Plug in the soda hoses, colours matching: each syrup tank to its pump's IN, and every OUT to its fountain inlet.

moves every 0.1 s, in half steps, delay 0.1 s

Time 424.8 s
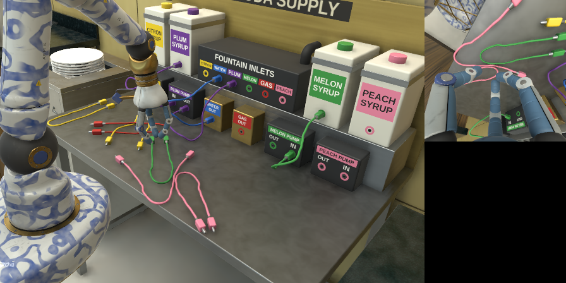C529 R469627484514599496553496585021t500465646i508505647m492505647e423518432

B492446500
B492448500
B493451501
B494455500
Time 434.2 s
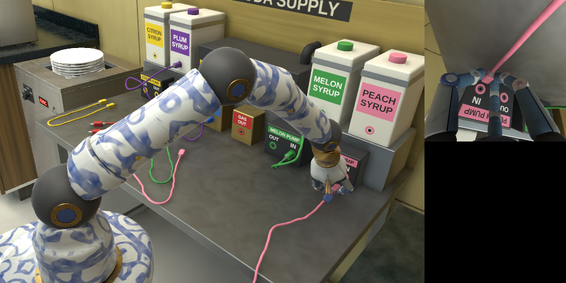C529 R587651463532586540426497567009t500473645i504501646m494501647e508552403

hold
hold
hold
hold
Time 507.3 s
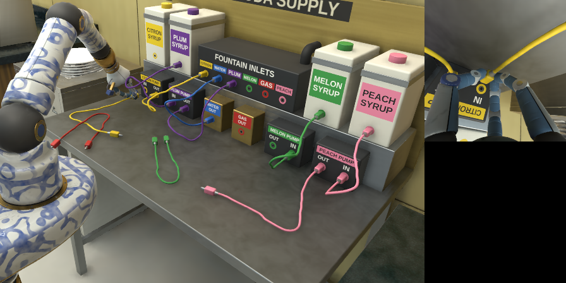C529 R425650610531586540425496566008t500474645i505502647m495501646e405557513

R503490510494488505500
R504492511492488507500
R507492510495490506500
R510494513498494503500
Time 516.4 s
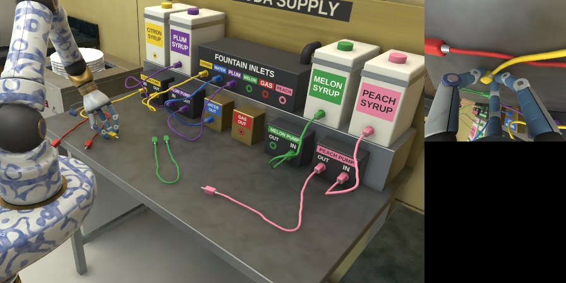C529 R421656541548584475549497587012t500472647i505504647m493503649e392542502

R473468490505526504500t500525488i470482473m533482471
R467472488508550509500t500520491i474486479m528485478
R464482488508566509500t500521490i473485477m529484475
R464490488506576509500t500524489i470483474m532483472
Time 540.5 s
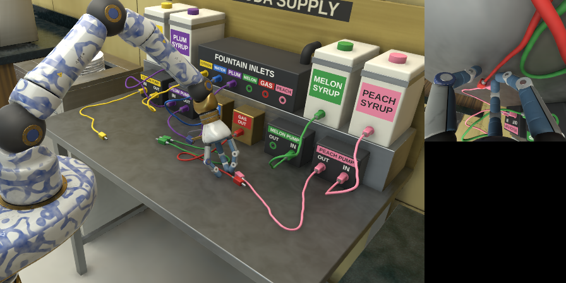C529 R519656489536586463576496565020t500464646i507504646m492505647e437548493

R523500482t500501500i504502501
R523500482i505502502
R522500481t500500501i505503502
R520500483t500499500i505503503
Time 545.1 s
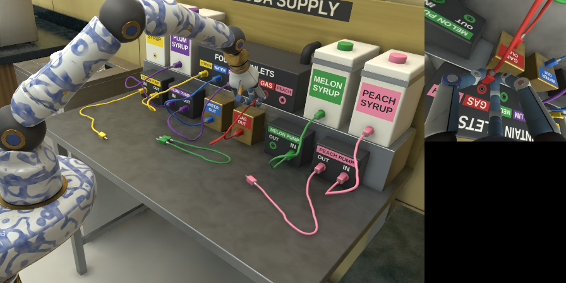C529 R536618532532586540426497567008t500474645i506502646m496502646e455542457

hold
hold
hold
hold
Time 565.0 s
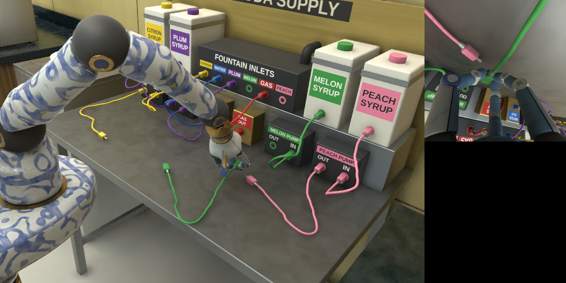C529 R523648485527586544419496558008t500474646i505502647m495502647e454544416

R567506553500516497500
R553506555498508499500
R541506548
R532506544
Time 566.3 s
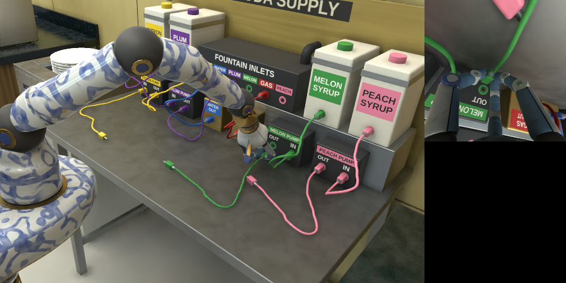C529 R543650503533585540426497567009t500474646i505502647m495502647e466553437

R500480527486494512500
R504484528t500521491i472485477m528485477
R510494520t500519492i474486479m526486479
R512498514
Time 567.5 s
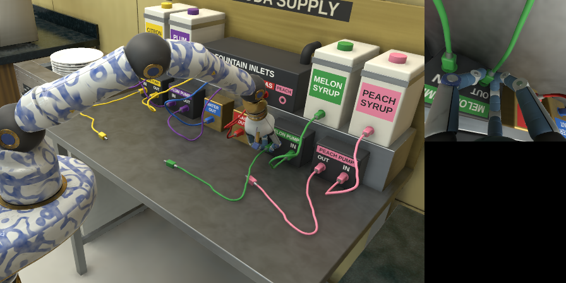C529 R547648512527590535425497566009t500474646i506501647m496502647e469558448

R512502521t500527486i465482467m533482468
R508500519
R508500516
R502500507
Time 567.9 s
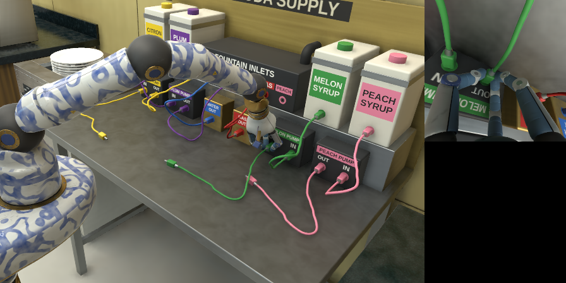C529 R548648513527590535425497566008t500474646i506501647m497501646e470560449

R500500497
R498500496
hold
hold
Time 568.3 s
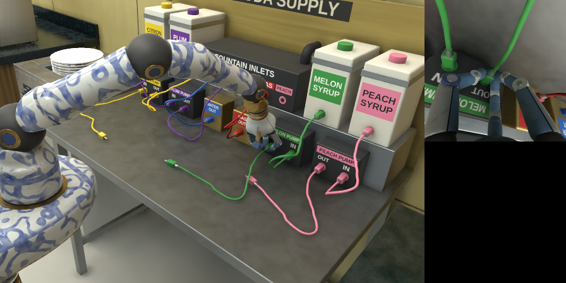C529 R548648513527590535425497566008t500474646i505501647m496501646e470559448

Rt500506497i483492487m516492488
Rt500484500i503504500m496504501
Rt500485499m496504500
Rt500484499
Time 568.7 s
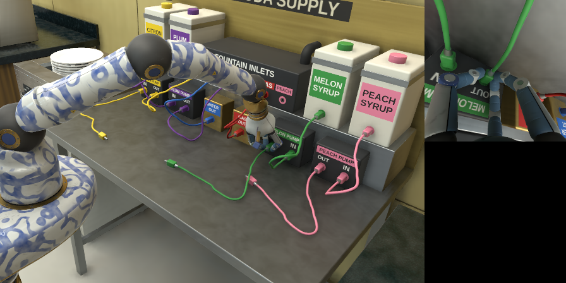C529 R548648513527589536424497565015t500467645i507502647m494502647e470559448

Rt500496500m498502500
Rt500504501
Rt500507502
hold
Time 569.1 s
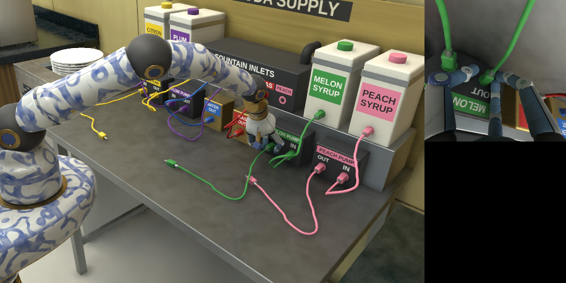C529 R548648513527589536424497565023t500460646i508505647m492505647e470559448

hold
hold
hold
R496478499
R491454498
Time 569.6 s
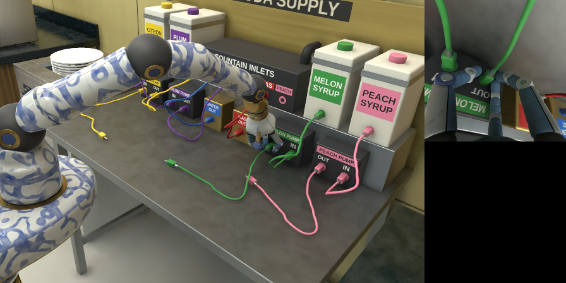C529 R548648513527589536424497565021t500464647i508505647m492505647e470559448

R486424492
R482404484
R469398464
R457414445
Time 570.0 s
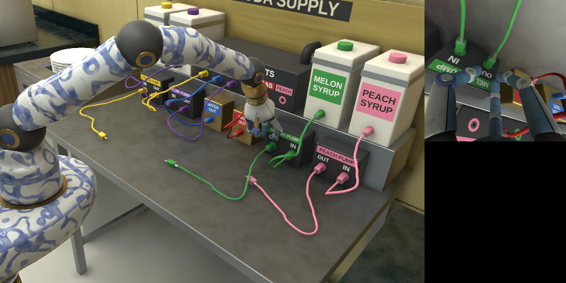C529 R545633511527589536425497566021t500464647i508505647m491505647e464550445

R442458424
R433506409499498502500
R428538406498492503500
R427552410498484503500
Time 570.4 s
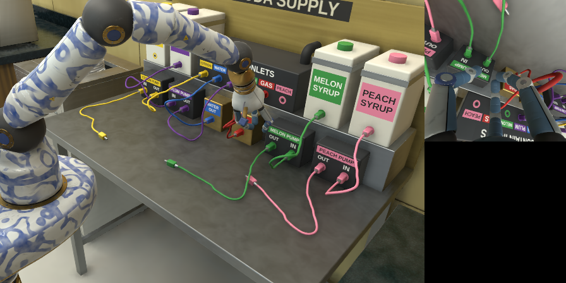C529 R534623496528589536424497565021t500464647i508505647m491505647e452537434

R427552415496468505500
R426546422496454505500e483508427
R421536433496444505500
R414528448499440504500
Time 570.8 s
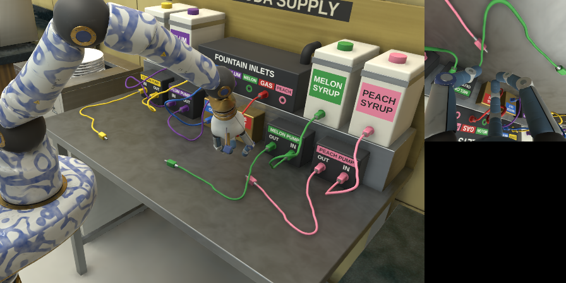C529 R518633478518590539412497548021t500464647i508505647m491505647e445535419

R409518474502438504500
R404510501505438504500e492530434
R404504531509438502500e505546431
R409500547512442501500e518558436
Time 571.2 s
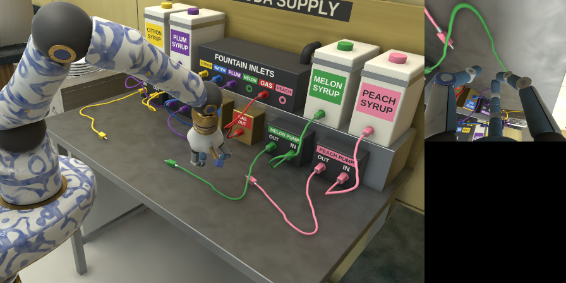C529 R498637472498590543400495506021t500464647i508505647m491505647e442538405

R423498555512454501500e526558452
R439498551509466502500e528546473
R458500539507478500500e521530488
R474500525504488501500e514520495
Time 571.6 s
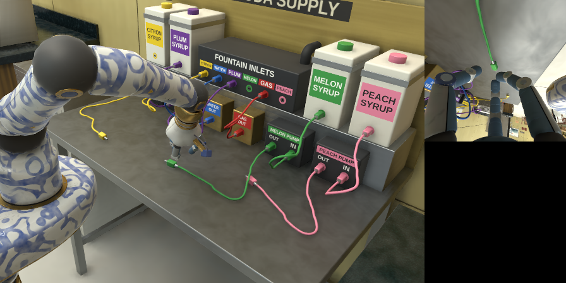C529 R480637483482587546404496471021t500464647i508505647m491505647e446549395

R486500512
hold
hold
hold
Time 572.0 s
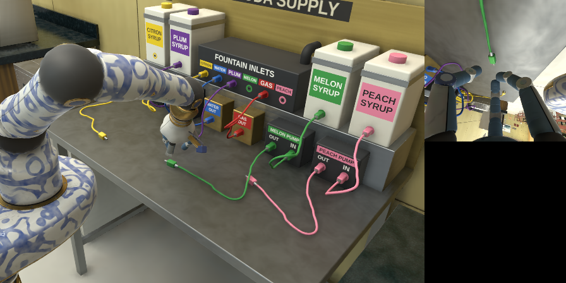C529 R477637486480586547406496466021t500464647i508505647m491505647e447551395

hold
R499500502 B500499500
R498500503 B500498500
R496500505 B500497500
R495498506 B500496500
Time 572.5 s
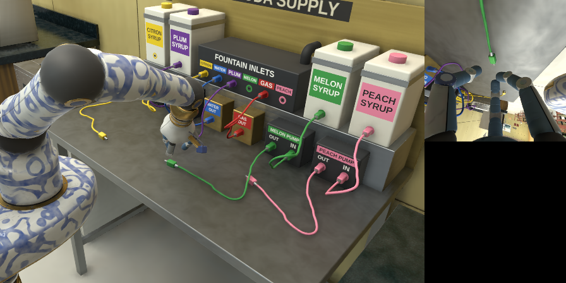C529 R477637486480586547406496466021t500464647i508505647m491505647e448551395

R492498507 B500495500
R491500508 B500494500
R490500510 B500494500
R490500510 B500493500
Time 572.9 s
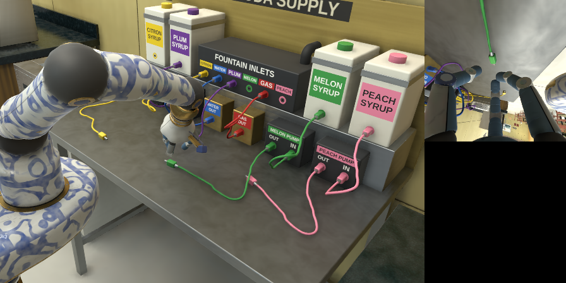C529 R477637487480586547406496466021t500464647i508505647m491505647e449550394

R487500510 B500492500
R486500512 B500491500
R485500514 B500490500
R484500515 B500489500
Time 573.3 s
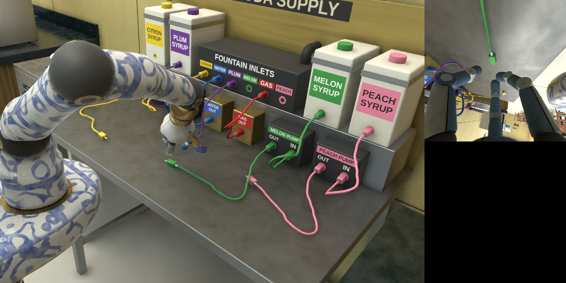C529 R477637487480586547406496466021t500464647i508505647m491505647e452549393

R482500517 B500488500
R482498517 B499488500
R481498518 B499487500
R478500519 B500486500
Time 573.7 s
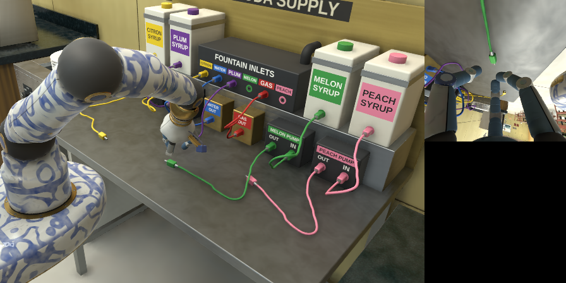C529 R476637487480586547406496466021t500464647i508505647m491505647e456548392

R480500520 B500486500
R477500520 B500485500
R474500521 B500485500
R479500522 B500484500
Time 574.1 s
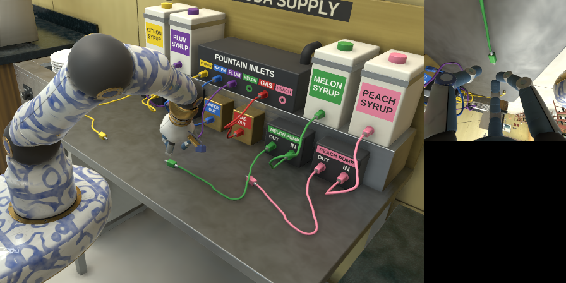C529 R476637487480586547406496466021t500464647i508505647m491505647e460546391

R476500522 B500484500
R473498522 B500484500
R475498524 B500483500
R474500525 B500483500
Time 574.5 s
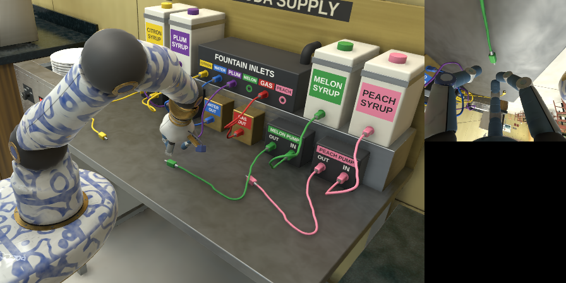C529 R476637487480586547406496466021t500464647i508505647m491505647e466543390

R475500524 B500483500
R475500524 B499483500
R475500524 B499482501
R472500524 B500482500
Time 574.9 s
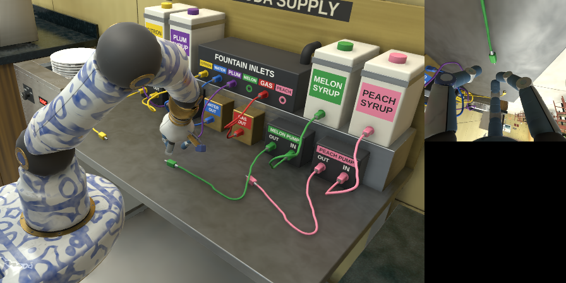C529 R476637487480586547406496466021t500464647i508505647m491505647e471541390

R474500525 B500482500
R474500525 B500483500
R473498522 B500483500
R473500522 B500483500
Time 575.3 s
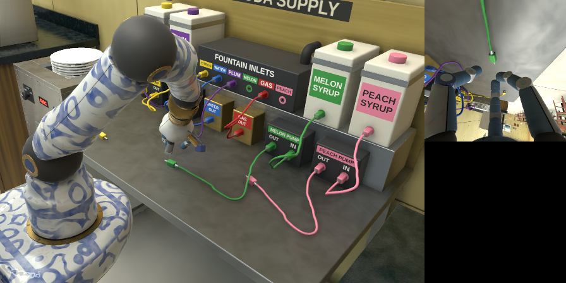C529 R476637487480586547406496466021t500464647i508505647m491505647e477538391

R475500524502498501500 B500483500
R475498524 B500483500
R475498524 B500484500
R476500522 B500484500
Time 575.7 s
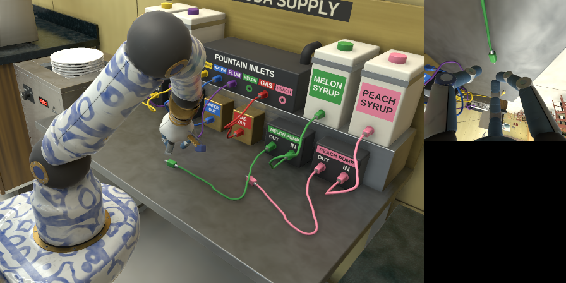C529 R476637487479586547406496465021t500464647i508505647m491505647e482536391

R476500522 B499484500
R477500520 B499485500
R478500519 B500486500
R478500519 B500486500
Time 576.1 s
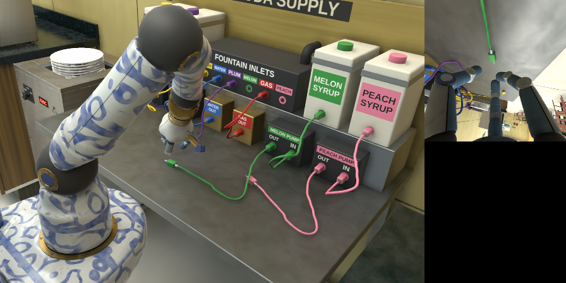C529 R476637487479586547406496465021t500464647i508505647m491505647e486534393

R481500518 B500486500
R480498517 B500487500
R481498518 B500488500
R484500515 B500489500
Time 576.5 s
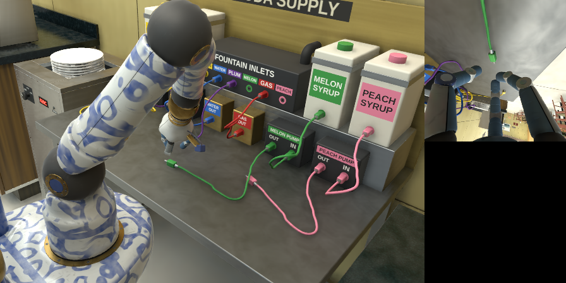C529 R476637487479586547406496466021t500464647i508505647m491505647e490533394

R485500514 B500490500
R485500514 B500491500
R486498512 B500491500
R487498510 B500492500
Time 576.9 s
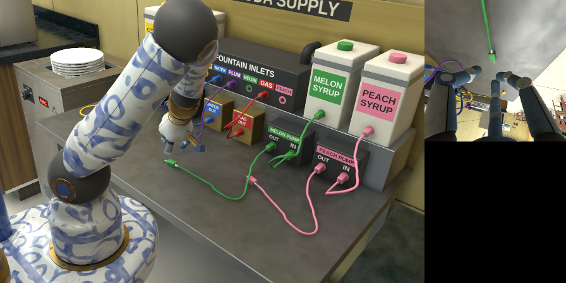C529 R476637488479586547406496465021t500464647i508505647m491505647e492532395

R490500510 B500493500
R490500510 B500494500
R492500507 B500494501
R494500505 B500495500
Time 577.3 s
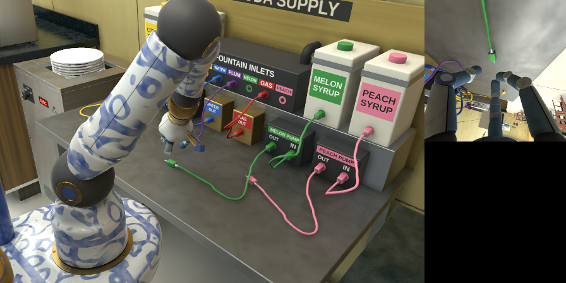C529 R476637488479586547406496465021t500464647i508505647m491505647e493531396

R496500505 B500496500
R498498503
hold
R497500500
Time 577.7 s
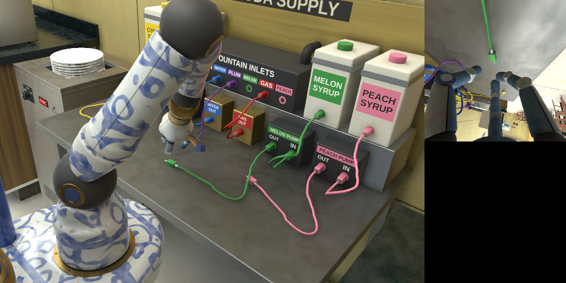C529 R476637487479586547406496465021t500464647i508505647m491505647e494530396

hold
hold
R500502500500498500500
R499510504498492499500
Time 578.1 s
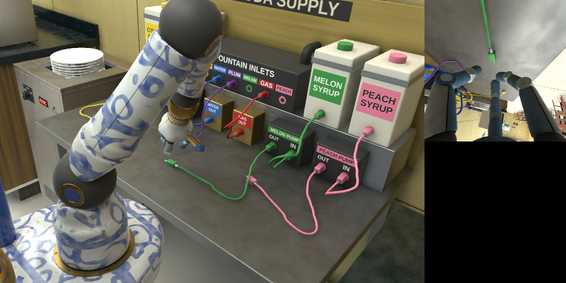C529 R475637488479586547406496465021t500464647i508505647m491505647e494530396

R501520508498482499500
R502526511498472499500
R502530511497464498500
R500530510497460498500
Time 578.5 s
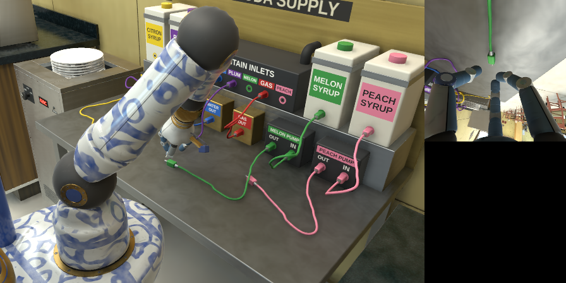C529 R475642489473586542413496451021t500464647i508505647m491505647e500535399

R501530508498460499500
R500530507502460501500
R500532507502462501500
R501534506502468501500
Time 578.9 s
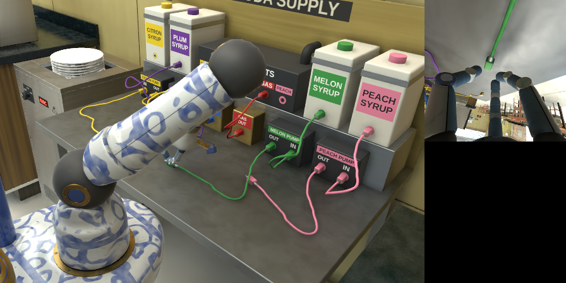C529 R475648491461587532432496427021t500464647i508505647m491505647e513548403

R502534504502476501500
R502528501502488501500
R500520500
R500510500
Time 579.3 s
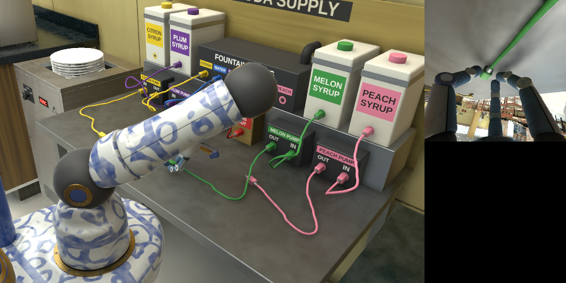C529 R475655491456586527443496418021t500464647i508505647m491505647e519559407

hold
Ri501500500
Ri502499500
Rt500503500i498498500m502498500
R502500504t500505500i496497500m504497500
R504502505t500505500m505497500
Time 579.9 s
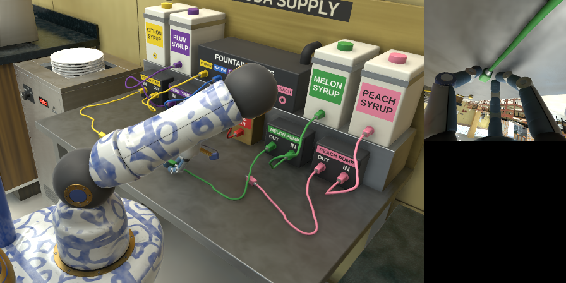C529 R475656492456586527443497418019t500465647i508504646m492505647e519559407

R504502505t500505500
Rt500505500i498499500
Rt500505500
R500496500500502500500t500501500i498499499m505498498
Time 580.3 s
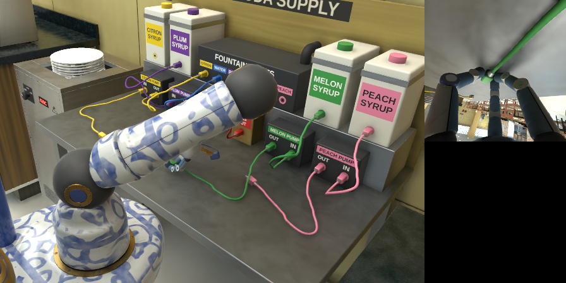C529 R476656492456586527443497418013t500471647i505503647m493503648e520560408

R499470502500510500500t500511496i485492490m518491489
R498440506500520500500t500521490i474485478m529484477
R498422509500538500500i474486479
R499416512502556501500t500520491i474486479
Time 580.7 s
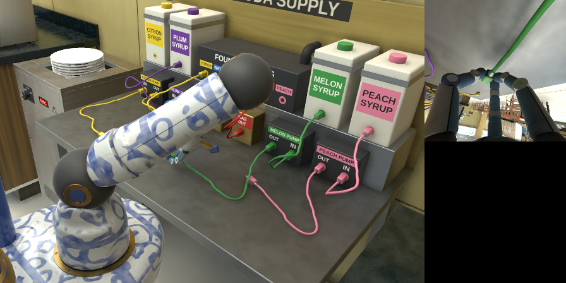C529 R476648493460586531434497425009t500473646i505501646m495502647e517555406

R502422517502564501500t500523490i471485476m530484474
R506430522502564501500t500525488i469483472m533482470
R511436531500564503500t500528486i466482468m535481466
R519438534499566502500
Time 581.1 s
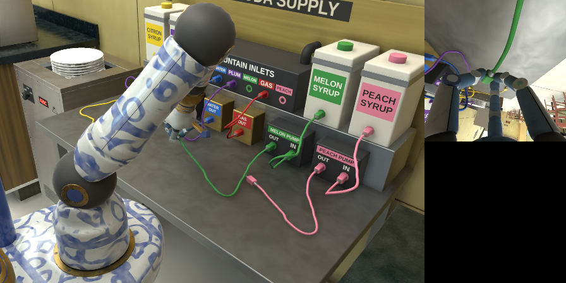C529 R477631498478586547407497463008t500474646i505501646m495502647e499534401

R525442539500566500500
R527444543500564500500
R534448548502564501500t500527486
R543454555502566501500
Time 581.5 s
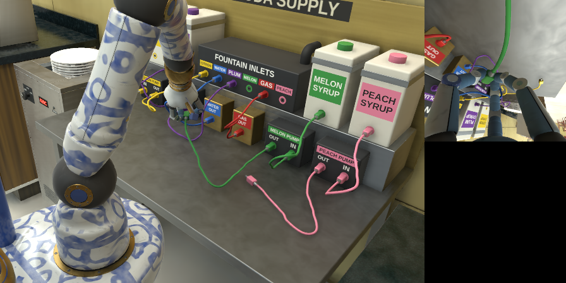C529 R484619507502586551401496511008t500474646i505501646m495502647e476522406

R558466569501564498500
R574480581501562498500
R583496586500554500500
R584506581500542497500
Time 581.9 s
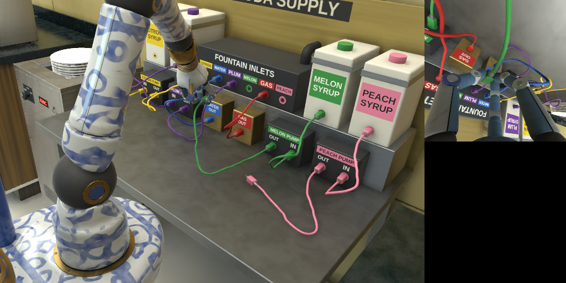C529 R498613522524586545416495554008t500474646i505501646m495502647e469522419

R577516571500526497500
R567520558500512497500
R559520547
R550518540
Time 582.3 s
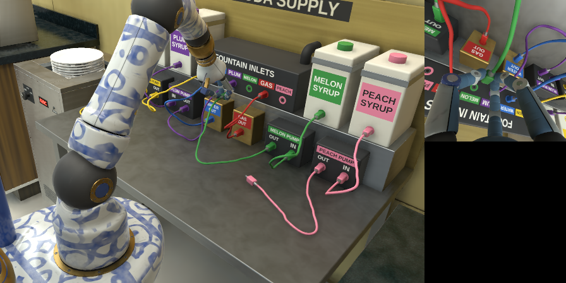C529 R514615537532586540426496567008t500474646i505501646m495502647e476532435

R542516534
R534514525
R519508514t500525488i469483472m533482470
Rt500519492i474487480m527486478
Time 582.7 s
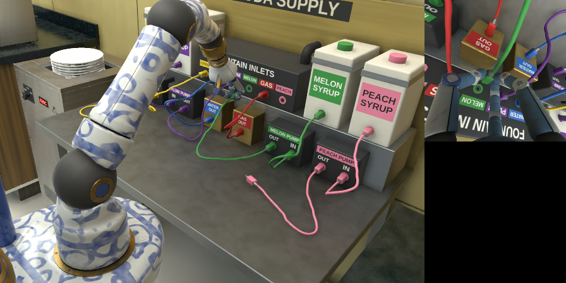C529 R522618543532586540425497567008t500474646i505501646m495502647e482540442

hold
hold
hold
R512490514495500506500
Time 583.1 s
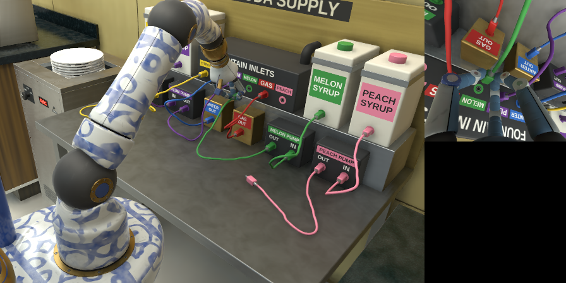C529 R522618544532586540425497567009t500474646i505502647m495502647e482540443

R524480525490500510500
R526488525492500507500
R517496518
R513498512500500500500
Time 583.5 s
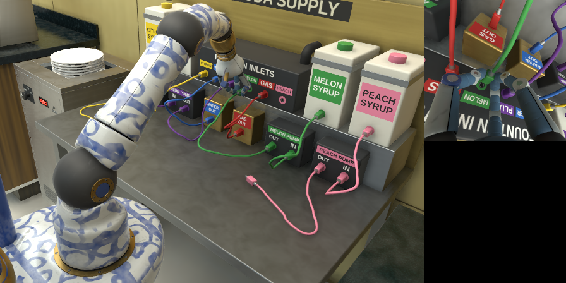C529 R526616548528589536426497567009t500474646i505502647m495502647e486547447

R513500512t500522490i471485476m530484474
R510500513t500525488i468483472m532482470
R510498513t500527486i466482468m535481466
R510498513
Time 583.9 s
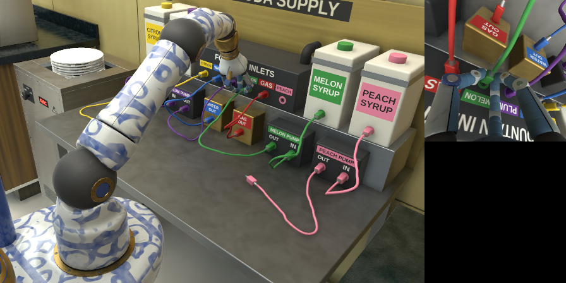C529 R528616551528589536425497567008t500474646i505501646m495502647e487551450

R512500514
R518502519
R520500520
R520502520
